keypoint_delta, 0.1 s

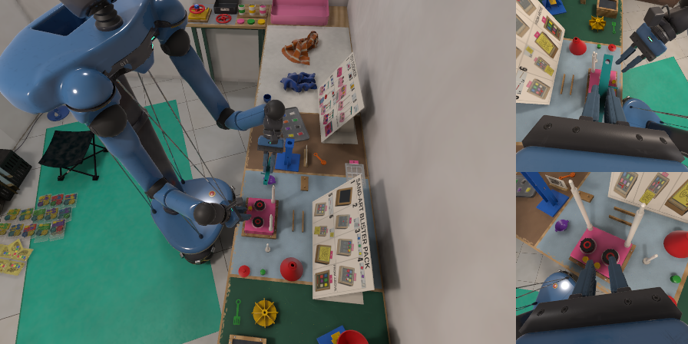R -79 1037 477, 55 76 34, 53 0 -85, 26. L 15 906 603, -11 76 -63, -98 0 18, 15. Base. Camera 1191, -2 84 55, 100 3 0

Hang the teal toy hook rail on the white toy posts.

R501501498500500501500500501 L501501498514500498485500503 B484519494
